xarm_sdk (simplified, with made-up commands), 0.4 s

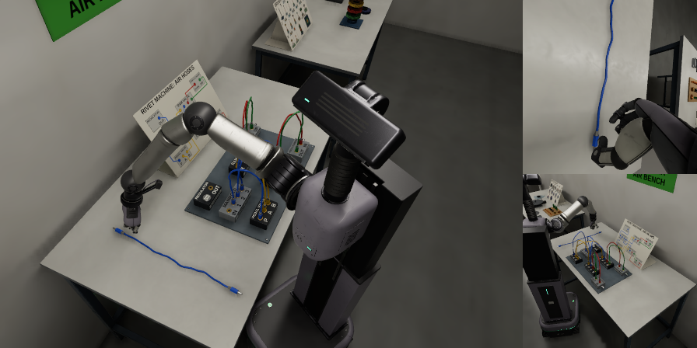R 453 -468 85, 6 -57 -82, 41 76 -50, 16, tips 14 20 91, 14 59 91, 5 37 62, -8 34 55. Base. Camera 545 307 1118, -42 -50 -76, -80 60 4
arm.set_servo_cartesian([453.2, -468.2, 84.5, -148.7, 16.1, 161.5])
arm.set_gripper_position(166)
arm.move_thumb(14.3, 19.7, 90.7)
arm.move_index(14.1, 59.2, 91.2)
arm.move_middle(4.7, 37.0, 62.2)
arm.move_ring(-8.1, 33.5, 55.4)
base.move(0.0, 0.0, 0.0)

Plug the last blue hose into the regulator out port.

arm.set_servo_cartesian([497.2, -493.4, 63.3, -164.5, 36.6, 136.7])
arm.set_gripper_position(170)
arm.move_thumb(14.3, 19.8, 90.7)
arm.move_index(14.2, 58.5, 91.1)
arm.move_middle(4.7, 37.0, 61.7)
arm.move_ring(-8.2, 33.7, 54.8)
base.move(0.0, 0.1, 0.0)
